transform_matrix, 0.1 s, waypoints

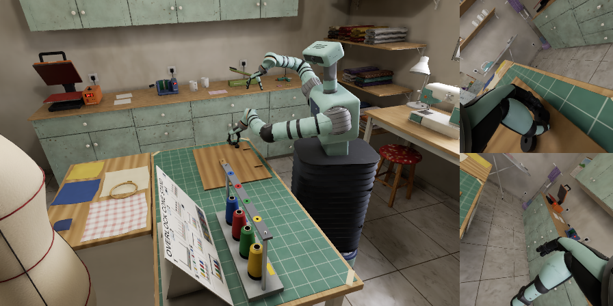R 400 -400 1141, 0 0 -100, 91 -42 0, 81, tips 13 -10 103, 18 89 104, 3 90 105. L 537 -130 882, 0 0 -100, -100 -7 0, 20, tips 13 -22 105, 20 -55 106, 5 -54 105. Base. Camera 488 1316 1607, 5 -88 -48, -100 -3 -4
right matrix: 0.422 0.907 -0.002 0.400 0.907 -0.422 -0.004 -0.400 -0.004 0.000 -1.000 1.141; gripper: 0.081; thumb: 0.013 -0.010 0.103; index: 0.018 0.089 0.104; middle: 0.003 0.090 0.105
left matrix: 0.066 -0.998 0.000 0.537 -0.998 -0.066 -0.001 -0.130 0.001 0.000 -1.000 0.882; gripper: 0.020; thumb: 0.013 -0.022 0.105; index: 0.020 -0.055 0.106; middle: 0.005 -0.054 0.105
base: 0.000 0.000 0.000

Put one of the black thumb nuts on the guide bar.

right matrix: 0.413 0.911 -0.005 0.400 0.911 -0.413 0.000 -0.400 -0.002 -0.004 -1.000 1.141
left matrix: 0.075 -0.997 0.000 0.539 -0.997 -0.075 0.001 -0.124 -0.001 0.000 -1.000 0.896; gripper: 0.007; thumb: 0.014 -0.030 0.103; index: 0.019 -0.050 0.105; middle: 0.005 -0.050 0.104
base: 0.001 0.001 -0.001
